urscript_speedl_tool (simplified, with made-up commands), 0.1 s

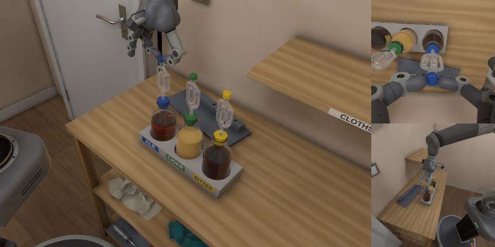R -51 428 740, 5 100 5, -74 0 67, 17, tips 0 -23 157, 30 98 175, 0 17 160, -30 99 175. Base. Camera 754, 2 67 74, 100 -3 0

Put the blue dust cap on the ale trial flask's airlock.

speedl(in_tool([0.001, 0.000, 0.020, 0.00, 0.00, 0.00]), a=5)
rq_move(252)
set_thumb([0.000, 0.000, 0.000])
set_index([0.000, 0.000, 0.000])
set_middle([0.000, 0.000, 0.000])
set_ring([0.000, 0.000, 0.000])
set_base([0.000, 0.000, 0.00])
